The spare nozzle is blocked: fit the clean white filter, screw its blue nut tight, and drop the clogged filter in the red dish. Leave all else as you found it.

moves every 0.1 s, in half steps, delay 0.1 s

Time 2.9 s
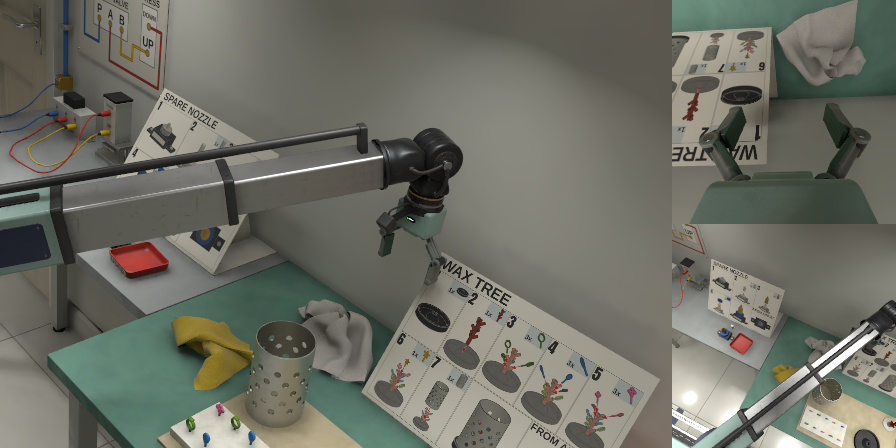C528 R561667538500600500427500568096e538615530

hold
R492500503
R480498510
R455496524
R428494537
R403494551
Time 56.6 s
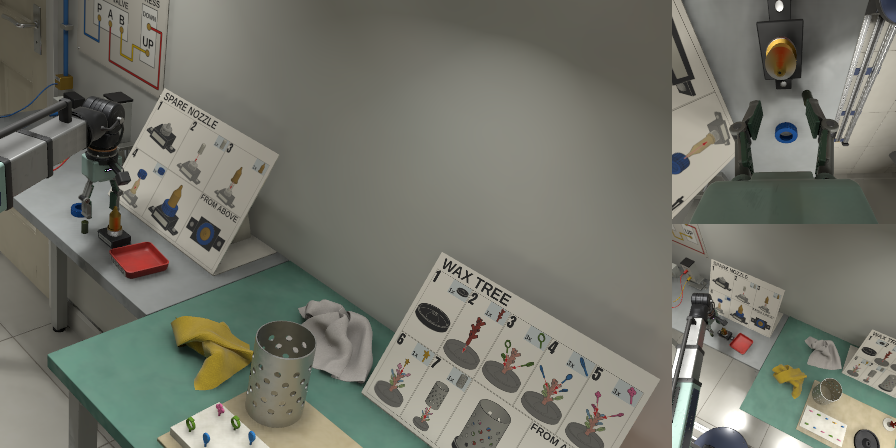C528 R398712628500600500436500423057e392656602

R428516567500416500500
R439516556501416502500
R459514539501416502500
R475510524501422502500
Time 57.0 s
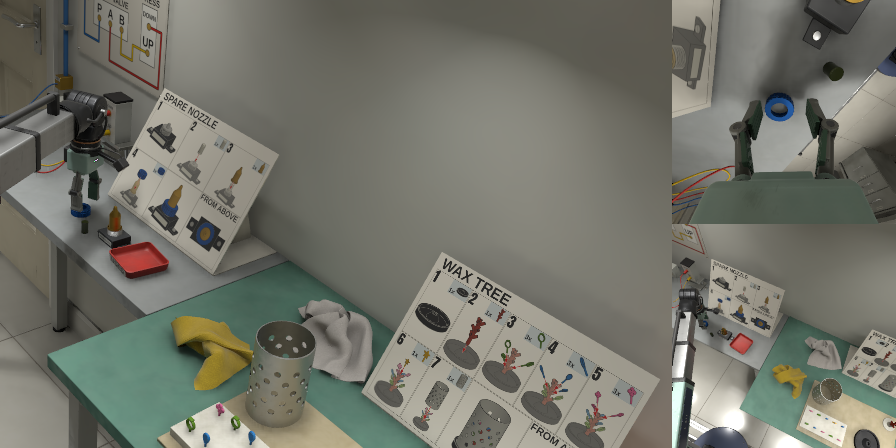C528 R387715639500600500479500402057e382658613

R488508511500444500500
hold
R498504501500488500500
hold
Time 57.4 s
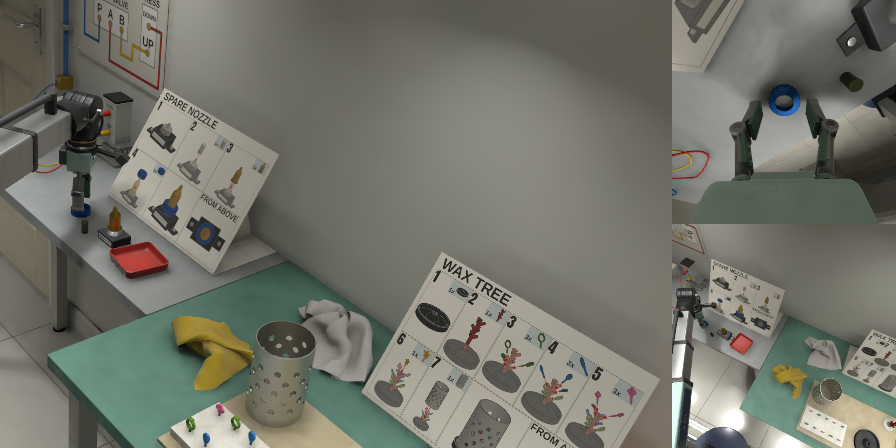C528 R384716641500600500509500400057e380659616

hold
hold
R500510500
R499522498
R499528498
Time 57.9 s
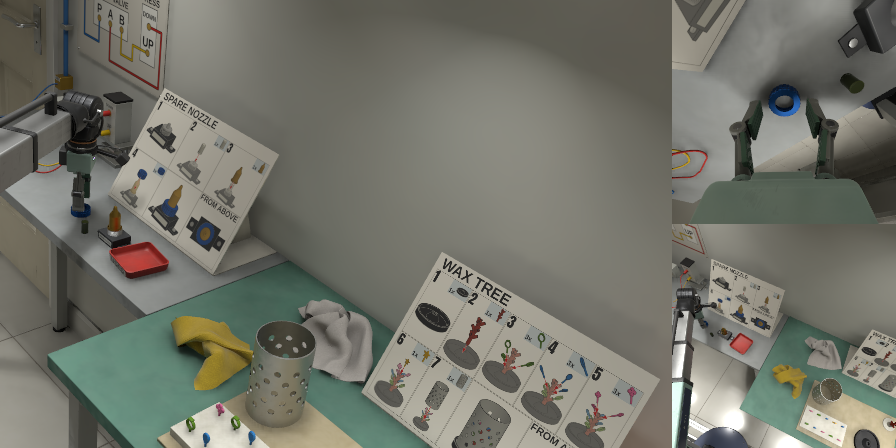C528 R384716641500600500510500400057e380659616

R500528500
R500518500
hold
hold
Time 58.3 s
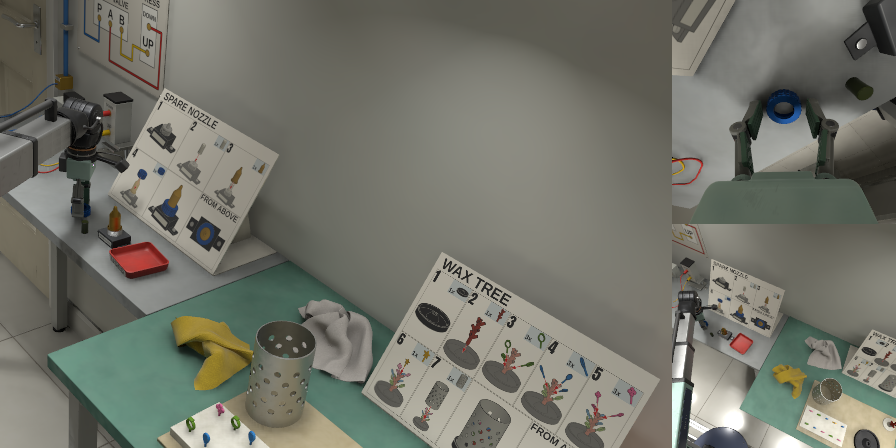C528 R384721641500600500510500400057e380663616

R500500500500500500473
hold
R500500500
hold
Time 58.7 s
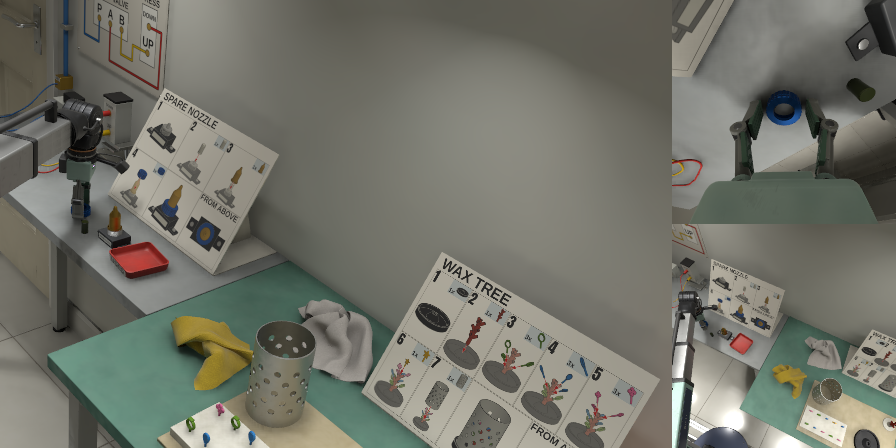C528 R384721641500600500510500400051e380663616

hold
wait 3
R500494500
R502484499500498500500
R508464494500484500500
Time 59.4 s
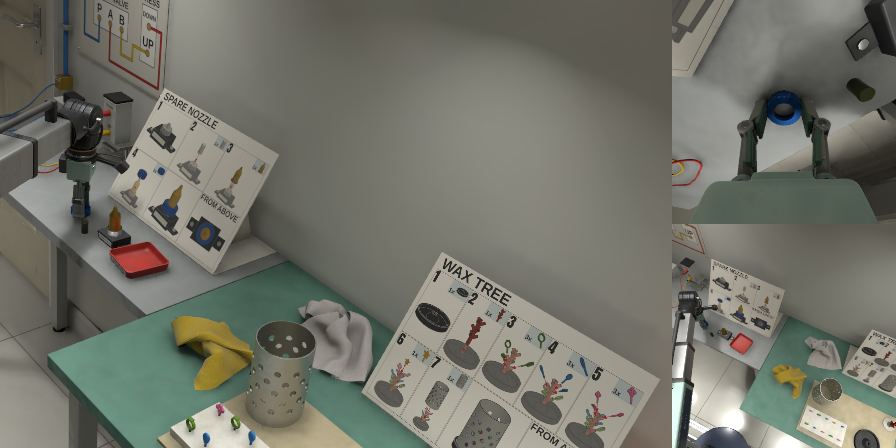C528 R384721641500600500510500400044e380663616

R516448485500468500500
R534430469500454500500
R551420451500450500500
R567416436500448500500
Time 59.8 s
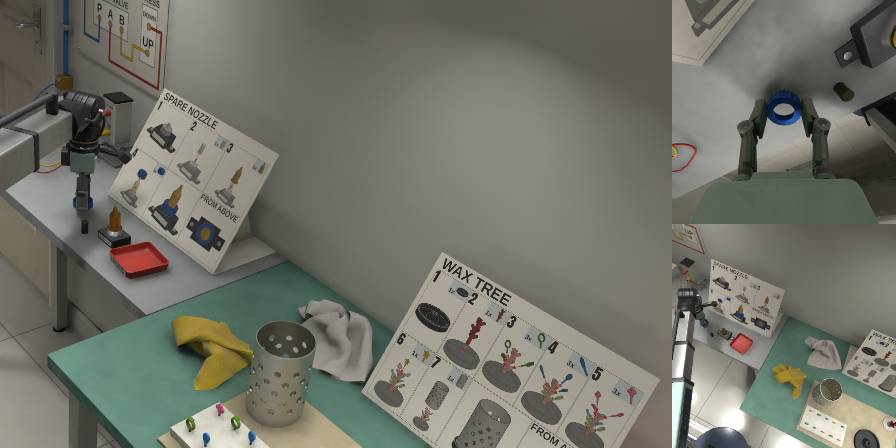C528 R387714639500600500524500403044e382657614

R577418426500448500500
R582430423500448500500
R580446424499448498500
R572468433499448498500
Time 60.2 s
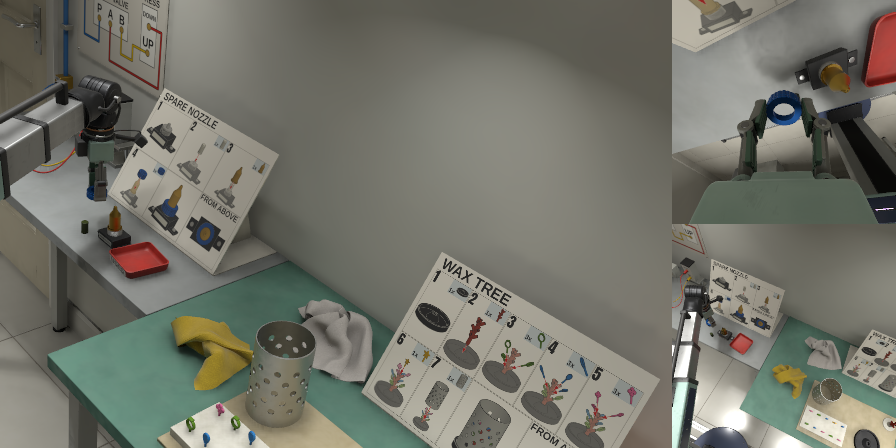C528 R398700627500600501551501414044e392646603

R559488445499448498500
R542508463500448500500
R526520478500450500500
R513524488500464500500
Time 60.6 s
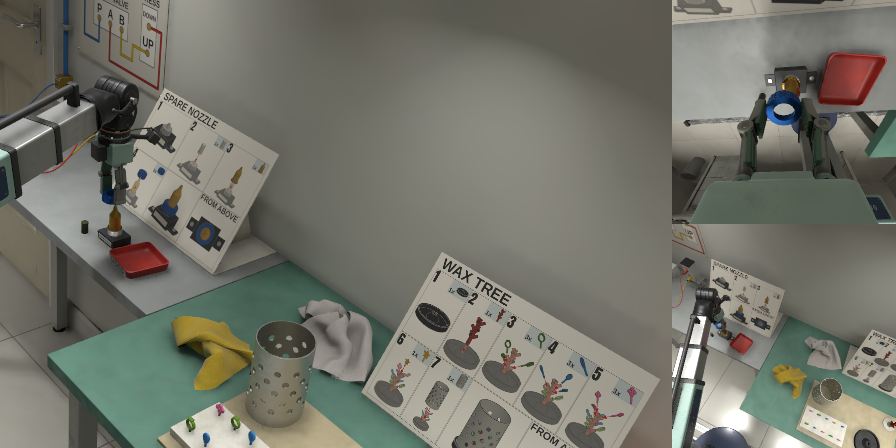C528 R409697618500600500574500433044e400643594

R505518496
R502512499
hold
R500502500
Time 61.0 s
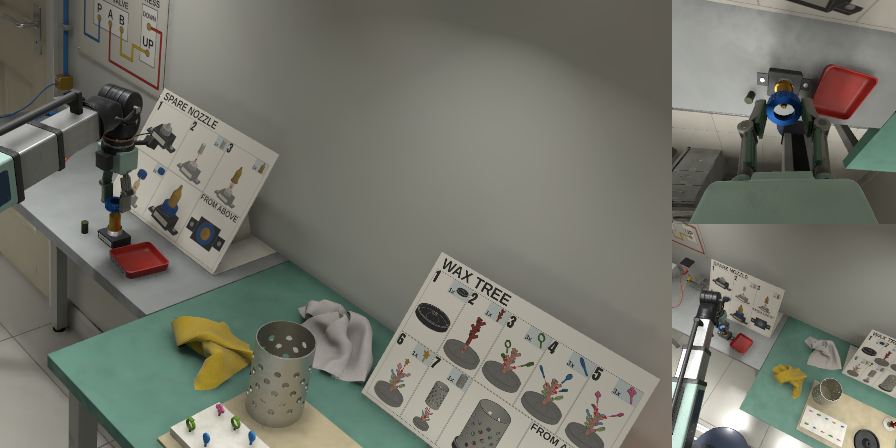C528 R411700616500600500584500445044e402645593

hold
hold
R499514498
R499528498
R499544498
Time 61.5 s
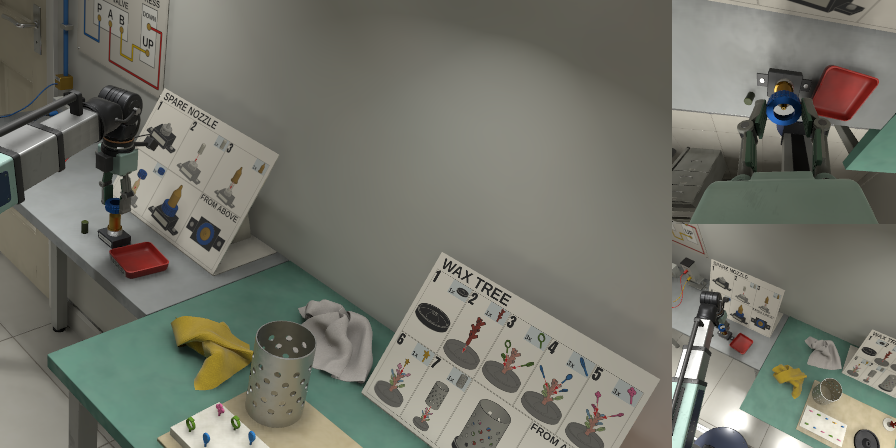C528 R411701616500600500584500445044e402646593

R500552500
R500552500
R500548500
R500536500
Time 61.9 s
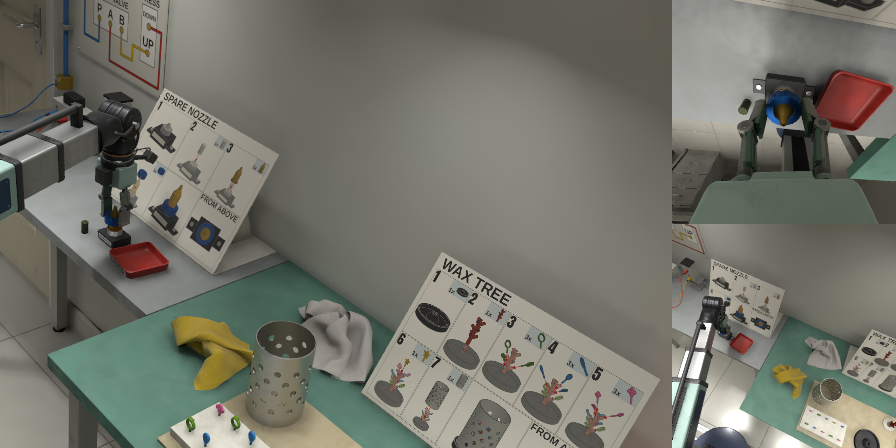C528 R411710616500600500584500445044e401653593

R500528500500508500500
R500516500500550500500
R500508500500598500500
R500502500500634500500
